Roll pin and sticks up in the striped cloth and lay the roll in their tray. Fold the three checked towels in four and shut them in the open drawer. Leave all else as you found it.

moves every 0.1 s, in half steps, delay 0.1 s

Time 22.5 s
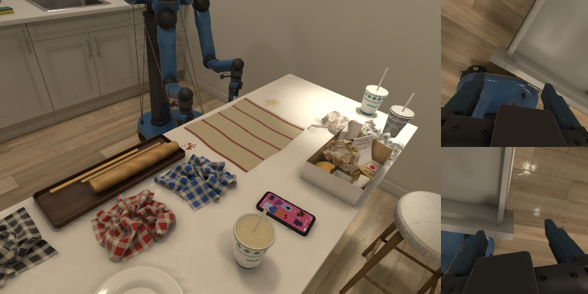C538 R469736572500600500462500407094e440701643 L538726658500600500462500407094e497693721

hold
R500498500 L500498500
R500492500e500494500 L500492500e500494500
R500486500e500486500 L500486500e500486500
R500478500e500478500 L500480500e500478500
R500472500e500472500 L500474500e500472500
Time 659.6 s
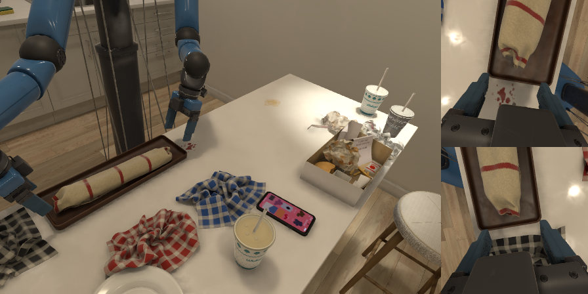C538 R402641363523594525573500432080e392579429 L475642442477594475426500568080e474596534

L500500500
hold
R502500500500502502494 L500498500500500500494
R512496501500506502500 L506496500500494500500
R526492505498512502500 L514494499502486500500
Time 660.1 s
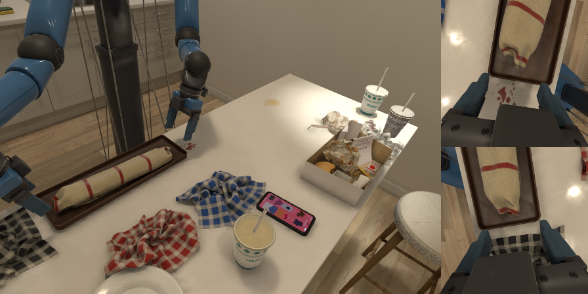C538 R402640363523594525572500431080e392578429 L475642442477594474426500567080e474597535

R542490506498522506500 L524492499502478500500
R555488509498528508500 L532490496502472500494
R559486509498530506494 L534490496504470500500
R559488511498530506500 L532488494504470500494
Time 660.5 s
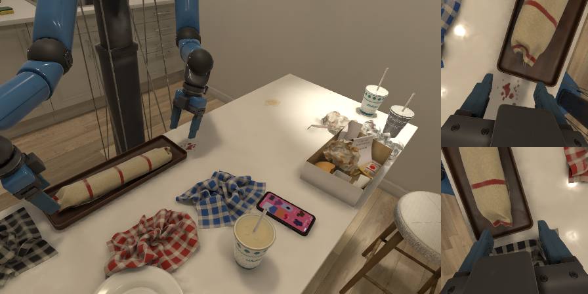C538 R412638365523595519559502419068e397583434 L481640441482594472415499553068e475596534

R557490509498530508494 L530490494502470500500
R555492509498532508500 L530492492502470500500
R553492511498532506500 L530492492504470500500
R553492513498530506500 L528492492504470500500
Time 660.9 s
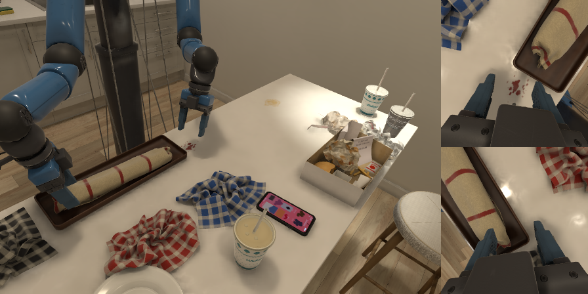C538 R424636367521597512538504408062e402587439 L488638439488595471405498532062e477595533

R553494513498530506500 L526494491504468500500
R551496513498530506494 L523496489504468500494
R549498515498530508500 L523496487502470500500
R549498515498530508494 L523498485502470500500
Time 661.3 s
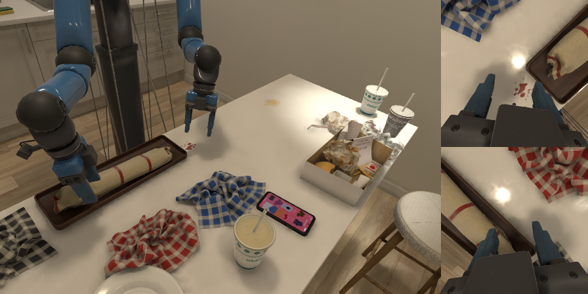C538 R436635370518598506515504401056e407589443 L493637437495596472400497508062e478594530

R549498515498532502500 L521500485502470502500
R549502517498532498495 L519498483500470504500
R549502517498532498500 L519498483498470504494
R549502517500532498500 L519500483498470504500
